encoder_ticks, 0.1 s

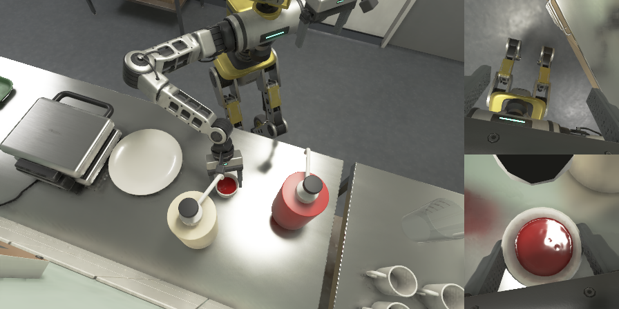R joints -45 115 36 110 -105 56 -118, 495 -372 918, 48 -13 -87, -27 -96 -1, 76. L joints 160 -9 -128 49 -11 111 -132, 340 -34 1277, 0 0 -100, 0 -100 0, 110. Torso joints 341. Camera 761 -501 1758, -39 21 -90, 44 90 2
1531,3351,2462,3305,857,2689,708,76,3867,1941,590,2602,1926,3311,545,110,341

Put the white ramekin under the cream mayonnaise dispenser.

1511,3355,2452,3265,854,2662,686,68,3868,1941,590,2603,1926,3311,545,110,341
